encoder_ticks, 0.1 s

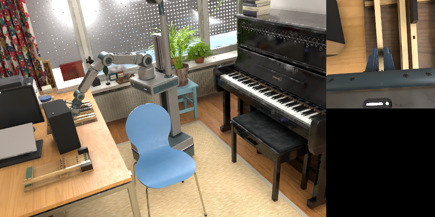R joints -5 67 -10 70 3 14 16, 800 -36 43, 49 -12 -86, -26 -96 -2, 10. Torso joints 543. Base. Camera 1329 2053 1039, -51 -74 -44, -79 61 -12
1994,2811,1933,2848,2087,2206,2226,10,543,0,0,2048

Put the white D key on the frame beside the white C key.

1993,2804,1932,2851,2087,2209,2226,0,543,0,0,2048
